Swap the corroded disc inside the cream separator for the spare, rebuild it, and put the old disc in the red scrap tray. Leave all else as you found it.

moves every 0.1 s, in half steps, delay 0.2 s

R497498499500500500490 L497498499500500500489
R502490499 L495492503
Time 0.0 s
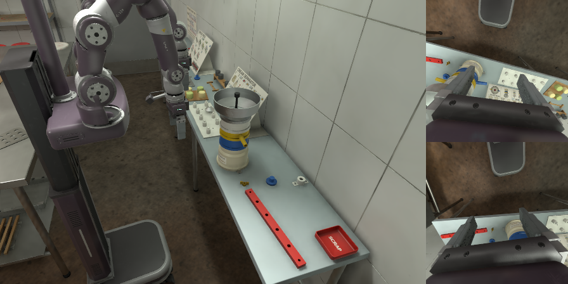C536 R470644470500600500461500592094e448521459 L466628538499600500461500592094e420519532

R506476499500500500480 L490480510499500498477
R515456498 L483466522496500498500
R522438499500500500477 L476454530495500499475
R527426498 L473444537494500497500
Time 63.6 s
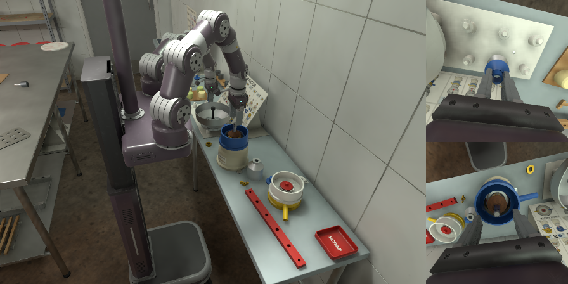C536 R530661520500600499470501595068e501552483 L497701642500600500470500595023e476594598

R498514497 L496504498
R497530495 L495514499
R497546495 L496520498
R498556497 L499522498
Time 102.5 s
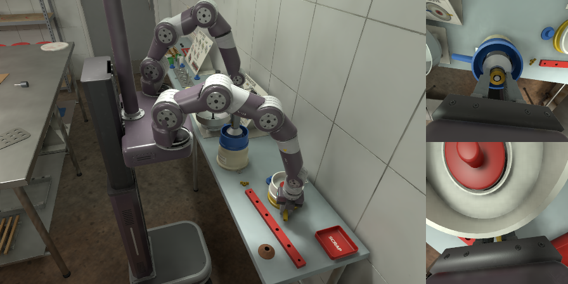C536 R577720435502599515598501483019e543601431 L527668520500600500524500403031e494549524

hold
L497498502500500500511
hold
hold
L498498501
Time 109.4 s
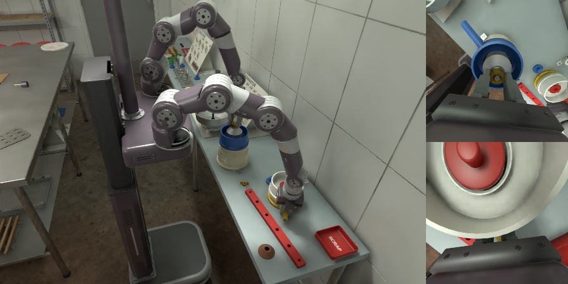C536 R577720435502599515599501483019e543601431 L527668520500600500579500439032e493550524

L497498502502582499500
L498498504500540500500
L498498504500510500500
hold
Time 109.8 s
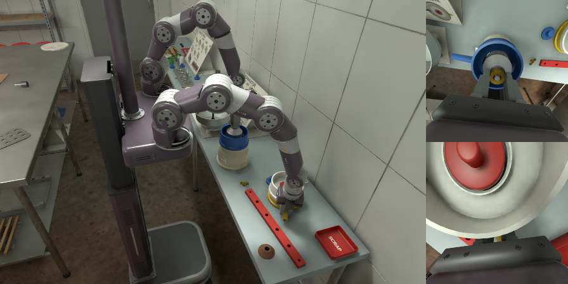C536 R577720435502599515599501483019e543601431 L527669520500600499524499403032e493550524

hold
L498498501502500499510
hold
hold
L497498502
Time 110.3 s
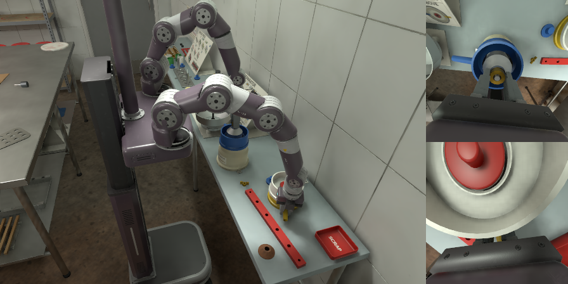C536 R577720435502599515599501483019e543601431 L527668520500600500523500403042e493550523

L497498502500476500500
L497498502498432501500
L498498501498404501500
L498498501500394500500
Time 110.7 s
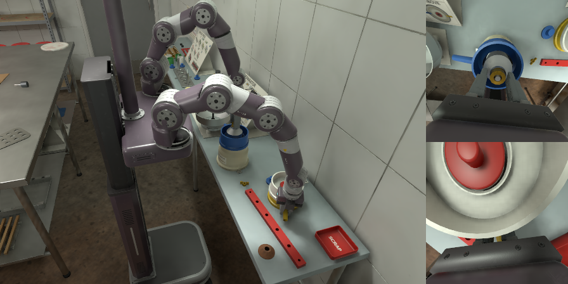C536 R577720435502599515599501483019e543601431 L527668521500600500537500407042e493550524

L498498501500394500500
L497500502500394500500
L497500502500392500500
L498498501500392500500
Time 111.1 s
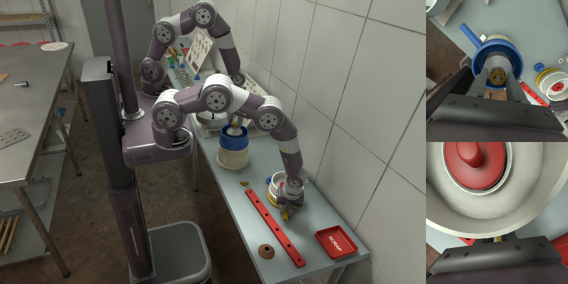C536 R577720435502599515598501483019e543601431 L527668520500600500588500452042e493550524

L498498501500394500500
L497498499500394500500
L496498500500394500500
L497498502499394498500
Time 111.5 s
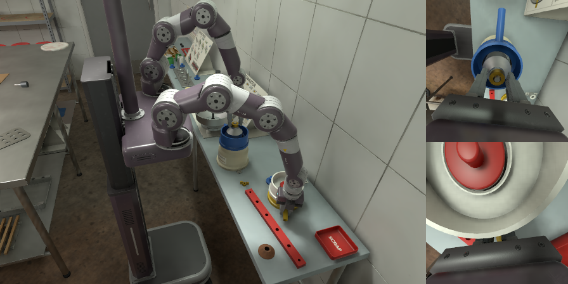C536 R577720435502599515598501483019e543601431 L527668521500600500592500540042e493550523

L497500502499394498500
L498498501498394501500
L498498501498394501500
L498498501500392500500
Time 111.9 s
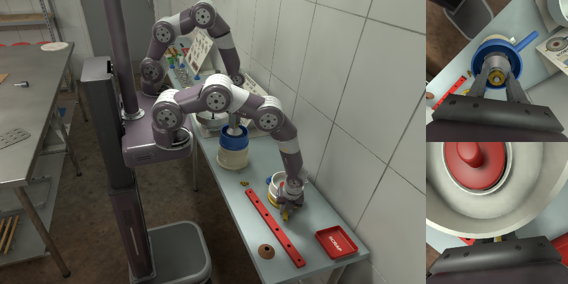C536 R577720435502599515598501483019e543601431 L527668520500600500535500594042e493550523

L497500502500392500500
L497498502499394498500
L497498502499394498500
L498498501500394500500
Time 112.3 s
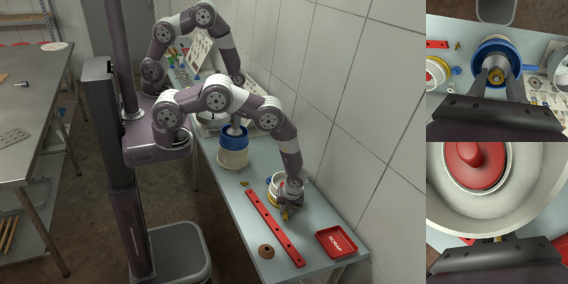C536 R577720435502599515598501483019e543601431 L527668521500600500456500590042e493550523

L498500501498394501500
L498498501499394498500
L497498502500394500500
L496498500500394500500
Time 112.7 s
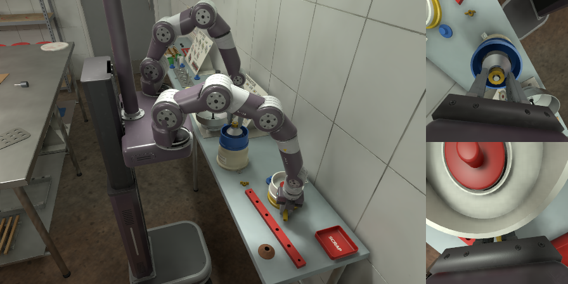C536 R577720435502599515598501483019e543601431 L527668521500600500408500540042e493550524

L497500499499392498500
L498498501499392498500
L497498502500394500500
L497498502500394500500
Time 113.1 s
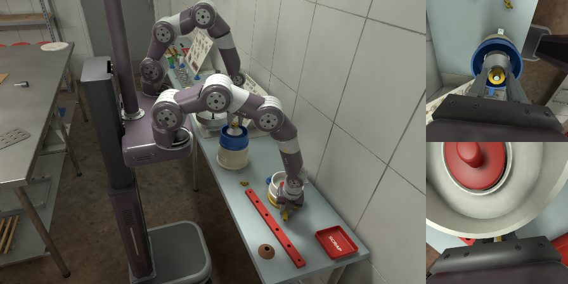C536 R577720435502599515598501483019e543601431 L527668520500600500412500452042e493550523

L498500501500418500500
L498498501500460500500
hold
hold
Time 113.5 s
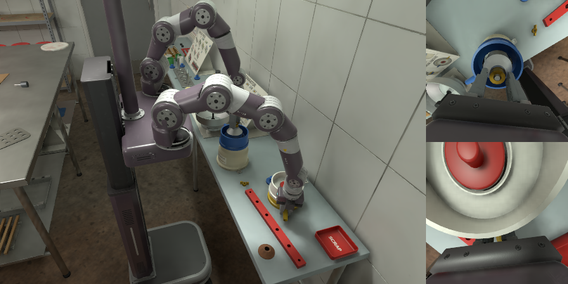C536 R577720435502599515598501483019e543601431 L527668520500600500461500408042e493550523

L497500502499502498478
hold
L497498502500500500500
hold
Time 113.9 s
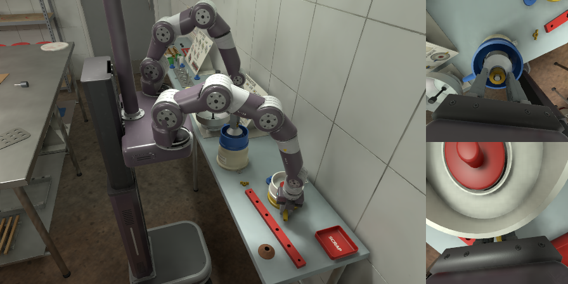C536 R577720435502599515598501483019e543601431 L527668521500600500462500408032e493550524

L498498501500522500500
L498498501500562500500
L498498501500590500500
L497498502500600500500
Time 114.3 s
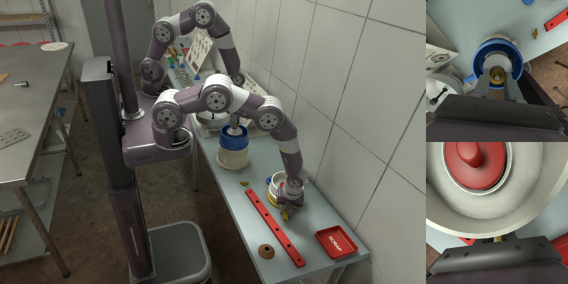C536 R577720435502599515598501483019e543601431 L527668521500600500450500413032e493550523

L496498500500600500500
L496498500500600500500
L496498500501600502500
L496498500501600502500
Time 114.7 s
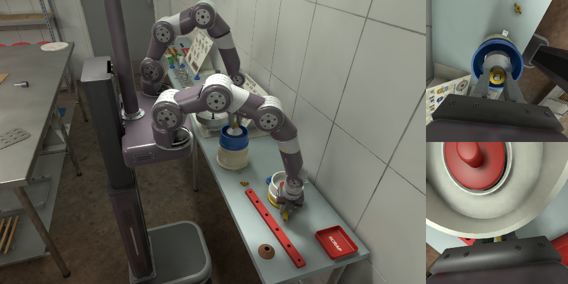C536 R577720435502599515599501483019e543601431 L527668521501600500405501470032e493550523

L496498500501600502500
L494498501501600502500
L494498501501600502500
L494498501501600502500
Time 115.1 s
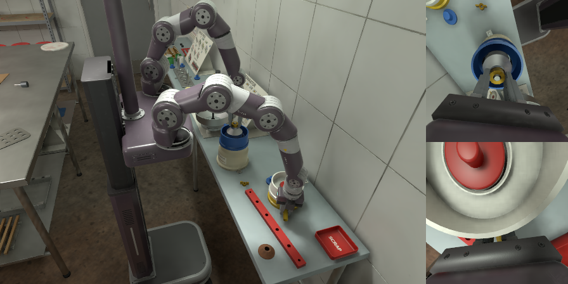C536 R578720435502599515599501483019e543601431 L527669520501600500406501535032e493550523

L495498503501600502500
L495498503503600501500
L495498503503600501500
L495498503503602501500
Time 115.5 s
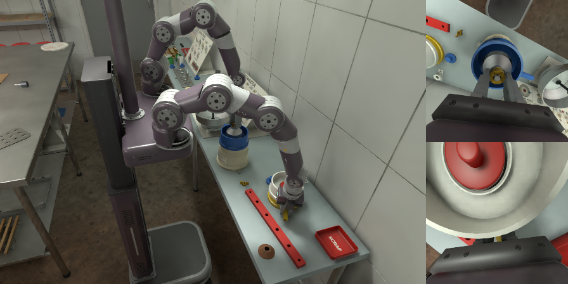C536 R578720435502599515598501483019e543601431 L527669520500600499465501594032e493551524

L495498503503602501500
L497498502502602499500
L498498501500606500500
L498500501502604499500
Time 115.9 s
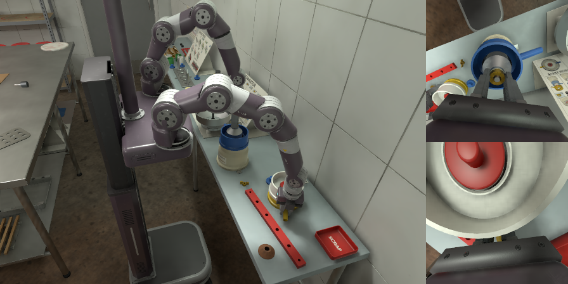C536 R577720435502599515598501483019e543601431 L527669520500600500528500596032e493551524

L498500501502602499500
L497500502500604500500
L497498502500580500500
L497498502500540500500
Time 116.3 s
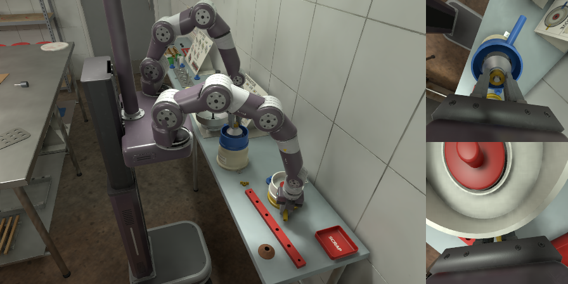C536 R577720435502599515598501483019e543601431 L527669520500600500591500541032e493551524

hold
hold
R498478501 L497498499500504500512
R498458501
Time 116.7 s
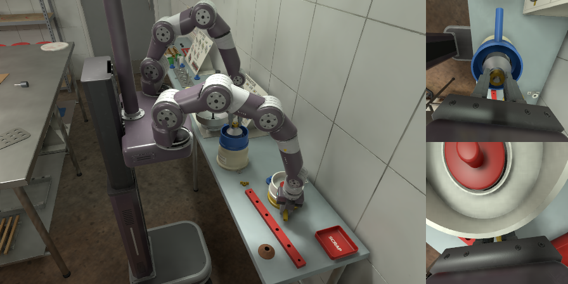C536 R577720435502599515599501483019e543601431 L527669521500600500599500517032e493551524

R497432502
R497412502 L497498502500498500500
R498396504 L497498502500488500500
R498390504 L497496502500478500500
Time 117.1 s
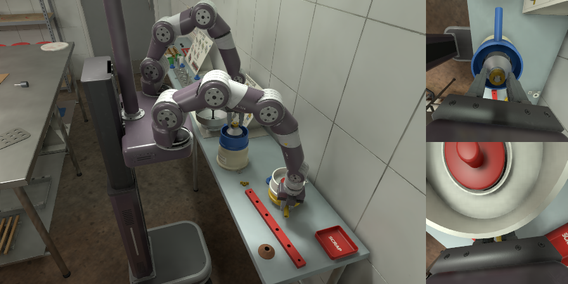C536 R578712435502599514598500483019e542594431 L527669520500600500599500515044e493551524

R493388508 L497482502499484498500
R488390516 L497462502499492498500
R479394528 L494442506500486500500
R472398539500498500500 L494432513498476501500
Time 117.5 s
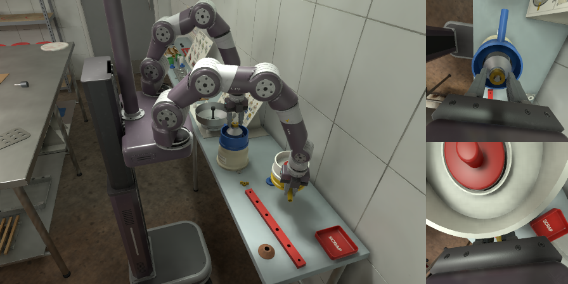C536 R577686436503599514599500483019e534569433 L527666521500600500596500526044e490548524

R464410553500490500500 L488438528498468501500
R455422566501484502500 L482454545498464501497
R447440577501480502500 L477476564498464501500
R444456586503478501500 L473494581499464503500
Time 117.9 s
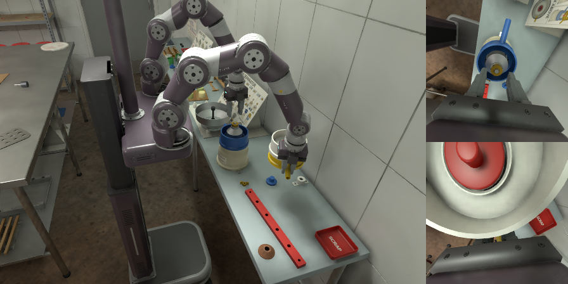C536 R571666446502599514599499487019e524553440 L525653525500600499589500545044e482540528

R439470591503476501500 L469508590499464503500
R438480592501478502500 L467516595498464501497
R438488592501480502500 L465520599500462500500
R438492592503480501500 L465520599501462502500
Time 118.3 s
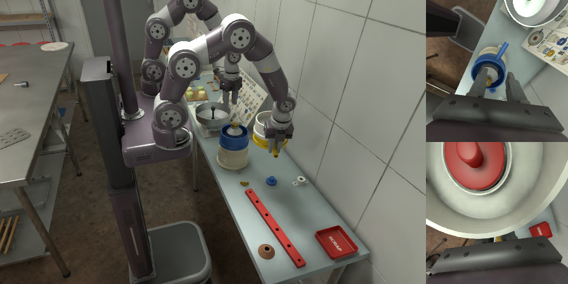C536 R559658464500599514600499504019e514546449 L520652542499600497574503567038e479540537

R436494593504480502500 L464518597501464502500
R437494590504480502500 L464518597501464502497
R442494584503482501500 L466520596501464502500
R448498574503484501500e486500520 L466520596501464502500e504514567
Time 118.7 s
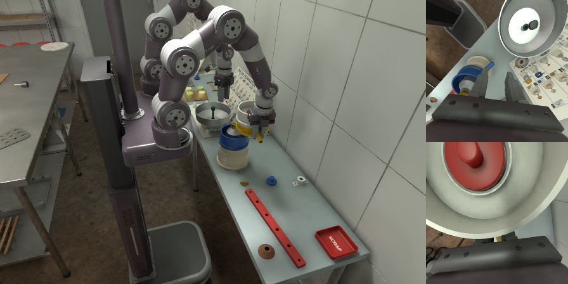C536 R547657482498599513599500517019e509544457 L514656560500600495555504583038e478541546

R460512555503488501500 L466520596501464502500
R475530537503492501500 L466520596501462502497
R487546517 L466518596501462502500
R496552505 L467518595501464502500
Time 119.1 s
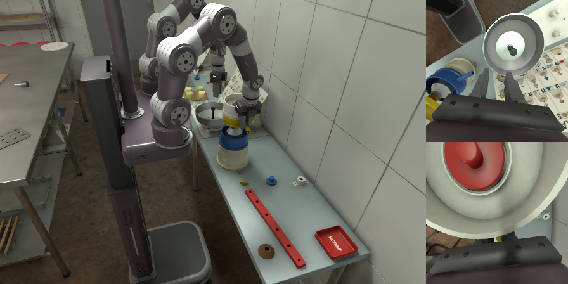C536 R536658499496599513596500529019e505546467 L505661584500600494526506596032e477546564

R499542498 L469522590500464500500
R499524498 L469528583500464500500
R498512497 L475542568499464503500
R498504497 L481554550501464502500
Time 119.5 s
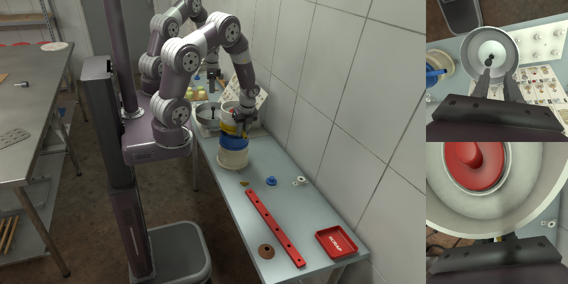C536 R535668500495599514596500530019e509552470 L499666604502600492499508600032e474553577

L489556532501468502500
L493552516501476502500
L496540505503486501500
L498524501502496499500
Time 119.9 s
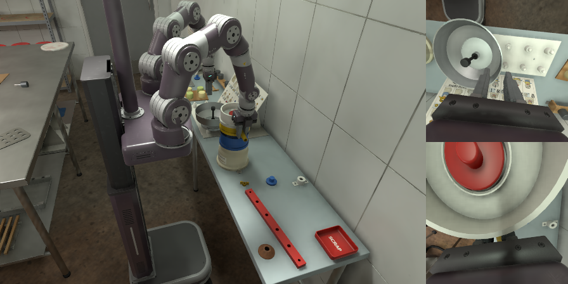C536 R535670500496599514595500530019e509553470 L495677614502600491474509596032e474564585

L499510498
L498504497
hold
hold
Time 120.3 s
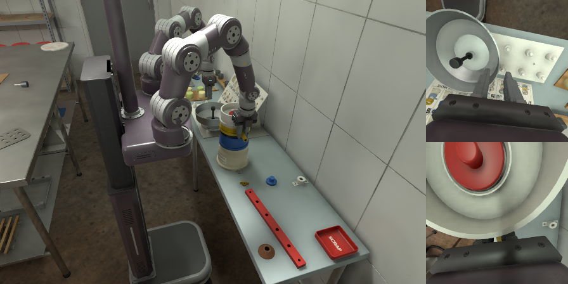C536 R535670500496599514595500530019e509553470 L495682615502600492470508595032e475566587

hold
L499498498
hold
R500498496 L500498496
hold
R500498496
hold
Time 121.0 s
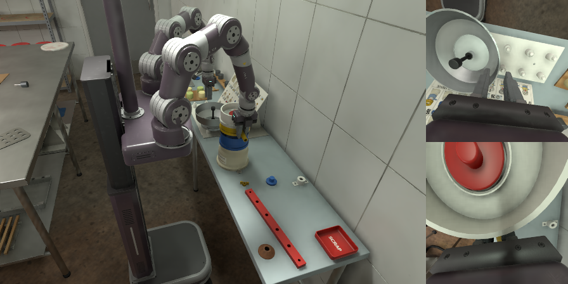C536 R535670500495599514595500530019e510553470 L495682615502600492470508595032e475566587

hold
R499506498503500501500 L499510498
R497516499 L499524498
R497522499501500502500 L498530497
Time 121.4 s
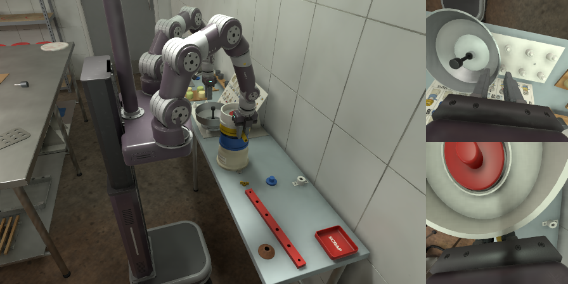C536 R535670500496599514595500530019e510553470 L495682615502600492471508595032e475567587

R499520498 L498532497
R499516498 L499532498
R499510498 L498532497
R498504497 L498532497
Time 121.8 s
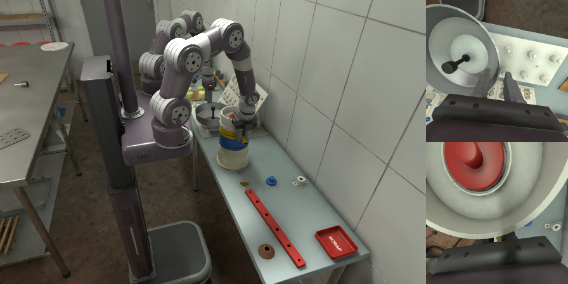C536 R535675500494599514595501530019e512557472 L495690615502600492471508595032e477573589

R498500497 L499530498
L498528497
L498522497
L499512498
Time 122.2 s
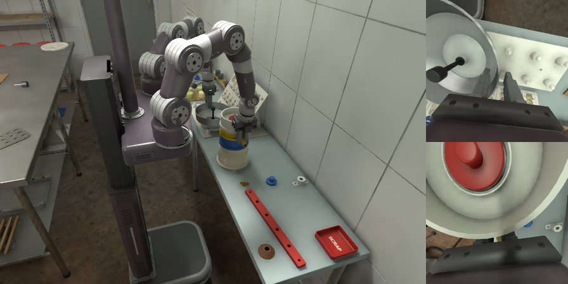C536 R535676500495599514595501530019e512558472 L495697615502600492470508595032e478579591

hold
hold
hold
hold
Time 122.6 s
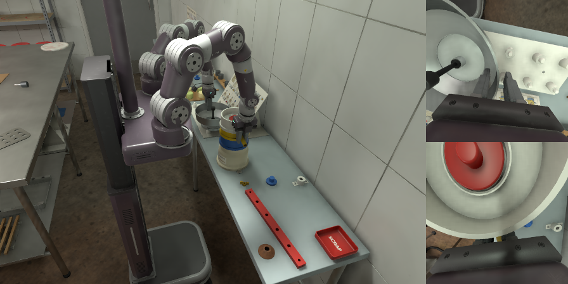C536 R535676500495599514595501530019e512558472 L495700615502600492471508595032e478581591

R499500498500500500519 L498498497500500500468
hold
hold
R498498497 L500498500
hold
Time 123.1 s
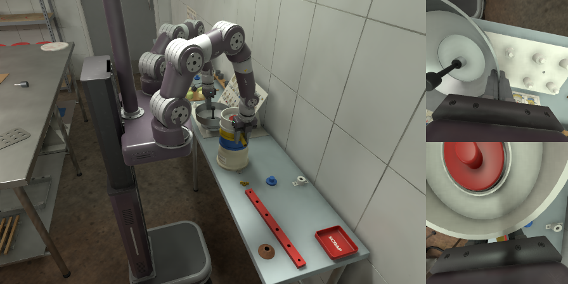C536 R535677500495599514595501530038e513558472 L495700614502600491471509595005e478581591

hold
R500486493 L500490500500498500500
R504468486 L500480500496498498500
R502448487500496500500 L500460500
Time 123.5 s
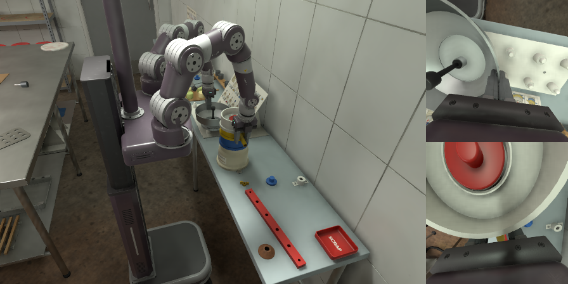C536 R536676500495599514595501530038e512557472 L495699614502599490471510595005e478581591

R498438489500490500500 L498442497
R499442482499484498500 L497418495497500499500
R502456471499478498504 L498402497
R505482453499474498500 L500394496
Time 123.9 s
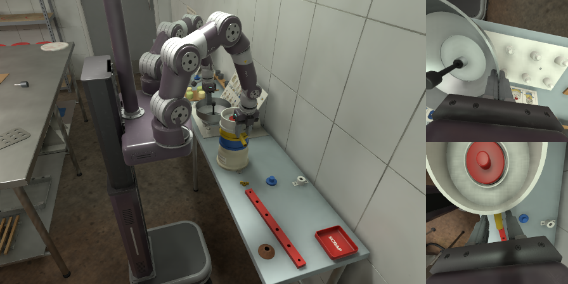C536 R536664497495599514593500536038e508548467 L495688614504599489470511595005e475571589

R510506434499472498506 L501394495
R512524417498468497500 L504394484
R513532402498466497504 L509396472
R511536396498464497500 L513404455
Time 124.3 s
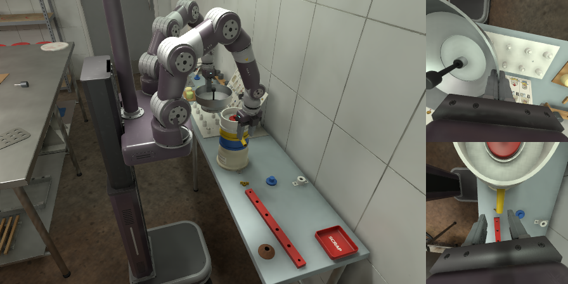C536 R538664484494599512583499556046e509547460 L496666613504599489470511595005e471555581

R513536395498464497504 L519414441
R514536397497464495500 L525428423
R514536397497464495504 L530444413
R514536397497464495500 L531456406
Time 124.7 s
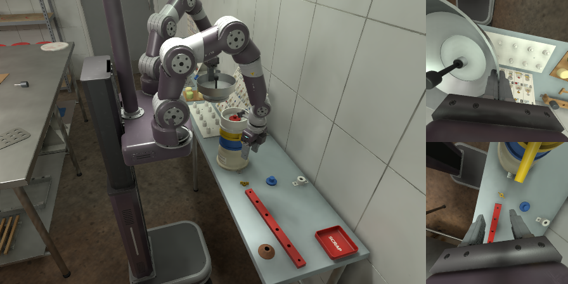C536 R541672462493599509565497576054e515552449 L500648601504599490470511595005e469542567

R516536396497464495504 L532464403
R514536397497464495500 L532466400
R514536397495464496504 L532468400
R516534396495464496500 L533468402
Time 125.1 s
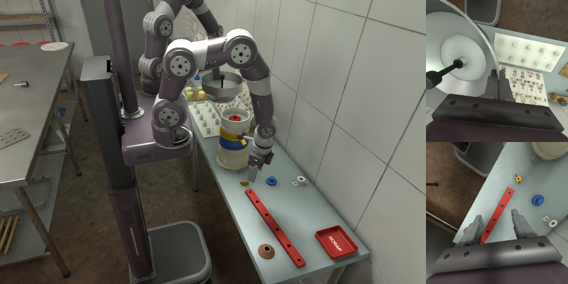C536 R545680439494600507542496591062e520558437 L507640581503599490470510595005e468535553

R514534397497464495503 L533468402
R514536397497464495500 L533468402
R515536399497464495500 L532470403
R516538400495464496500 L528476412
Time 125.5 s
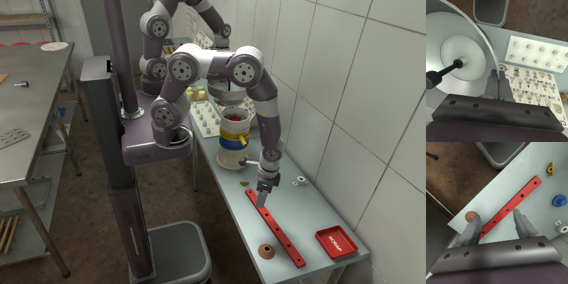C536 R548687417496600504516496599069e524566423 L515634561503599490470510595005e466531542

R515542406494464494500 L524486426
R512552421496464493500 L517508446
R509562439497464495500 L510526466
R506564462495468496500 L505528485
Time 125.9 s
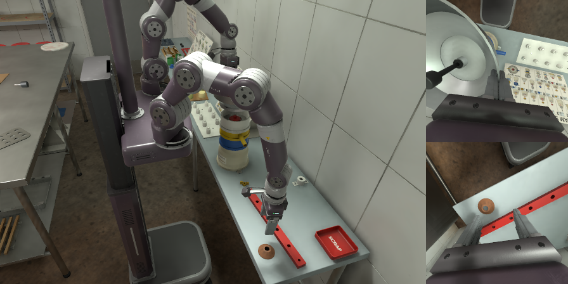C536 R551697397498600502488498599069e526576410 L520632545503599490470510595005e467530536

R502558480495476496500 L500518496
R500540493498486497500 L496508500
R499524498 L497502502
R499512498
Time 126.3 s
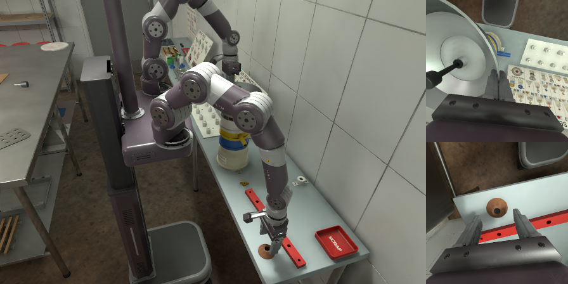C536 R552710391500600501470499595069e528588405 L521637543503599490470511595005e470532536

L498498501497500499500
R498500501
hold
hold
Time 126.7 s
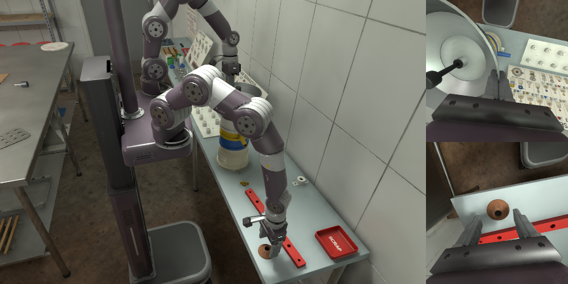C536 R552711391500600500470500595069e528590405 L521637543503599489470511595005e470532536

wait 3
R498496504 L495498503
R499496505
hold
L498496501497500499500
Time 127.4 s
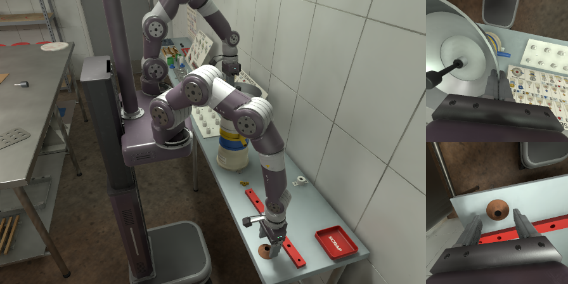C536 R552712391500600500470500595069e528590405 L521637543503599489470511595005e470532537

hold
R498500501 L496498500
R497512502 L493506500
R497522502 L493514500
